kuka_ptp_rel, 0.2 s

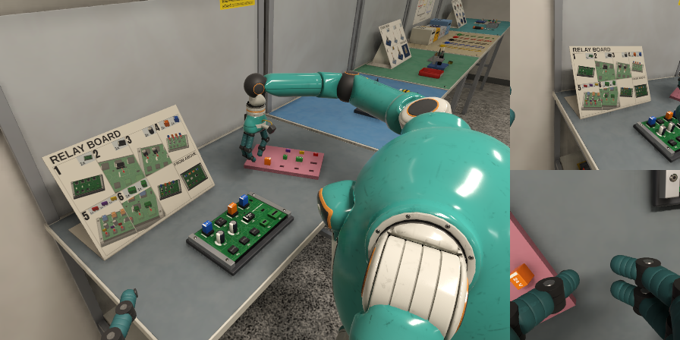R joints 76 64 -57 92 89 -94 -31, 502 -271 113, 0 3 -100, 27 96 3, 24, tips 0 -21 146, 12 20 146, -12 20 147. L joints 7 46 63 107 -65 86 -123, 349 479 326, 76 -64 -7, -64 -77 6, 126, tips 0 75 145, 12 -74 147, -12 -74 147. Torso joints 479. Base. Camera 61 555 664, 40 -74 -55, -88 -47 -1

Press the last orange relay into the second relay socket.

R: PTP_REL {A1 -3.14, A2 3.91, A3 0.78, A4 -3.83, A5 0.36, A6 1.40, A7 -22.37}
R: GRIP(24.1)
L: PTP_REL {A1 0.02, A2 0.01, A3 -0.03, A4 -0.06, A5 -0.02, A6 0.01, A7 -0.03}
